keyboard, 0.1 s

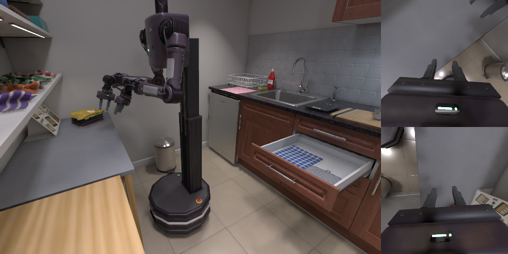R -641 384 1285, -31 94 -14, -70 -32 -63, 38. L -491 370 1162, -54 84 5, 22 8 97, 39. Base. Camera 1356, -1 39 92, 100 2 0

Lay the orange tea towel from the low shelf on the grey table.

R> a7 r7 s4 k1 e3 j1 L> a3 r7 s13 q1
